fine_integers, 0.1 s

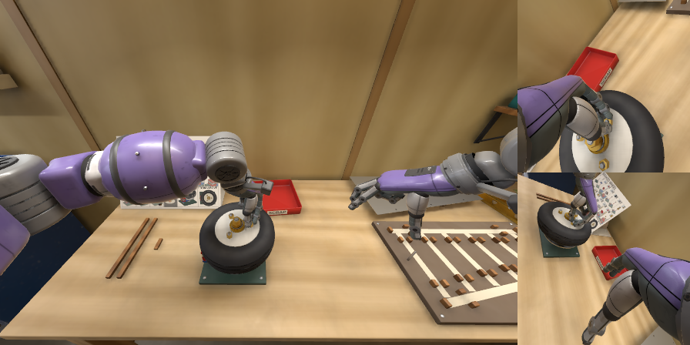R 416 -265 1070, 0 0 -100, 70 71 0, 96, tips 15 -12 123, 23 106 124, 6 106 125, -10 40 66. L 469 24 996, -23 10 -97, -89 38 25, 2, tips 15 -39 124, 24 -57 126, 6 -54 125, -10 -42 56. Base. Head 0 34. Camera 164 0 1360, 82 0 -57, 0 -100 0
41640,-26547,106956,11963,29020,-6,9600,1527,-1220,12288,2350,10605,12412,622,10638,12549,-972,4047,6597,46872,2378,99581,16469,-24890,-3186,157,1498,-3928,12357,2440,-5734,12564,575,-5437,12508,-988,-4232,5579,0,0,0,12,6004

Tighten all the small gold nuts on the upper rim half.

41613,-26561,106969,11962,29017,-3,9600,1499,-1198,12280,2343,10626,12452,673,10684,12530,-970,4048,6588,46676,2264,99385,15257,-25666,-3359,0,1748,-5879,11507,2174,-4586,12104,525,-4437,11958,-987,-4284,5574,11,-3,0,8,6003
